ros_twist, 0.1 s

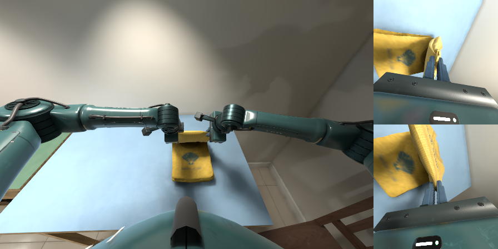R 522 -99 335, 52 17 -84, 85 -6 52, 7. L 518 57 337, 54 2 -84, 84 4 54, 8. Base. Head 0 41. Camera 113 0 744, 75 0 -66, 0 -100 0

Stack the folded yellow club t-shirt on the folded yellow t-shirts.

right_twist: {linear: {x: -0.083, y: -0.004, z: -0.085}, angular: {x: 0.00, y: -0.04, z: -0.09}}
right_gripper: {position: 0.007}
left_twist: {linear: {x: -0.095, y: -0.003, z: -0.090}, angular: {x: 0.00, y: -0.09, z: 0.00}}
left_gripper: {position: 0.004}
cmd_vel: {linear: {x: 0.000, y: 0.000}, angular: {z: 0.00}}
head: {pan: 0.00, tilt: 0.00}
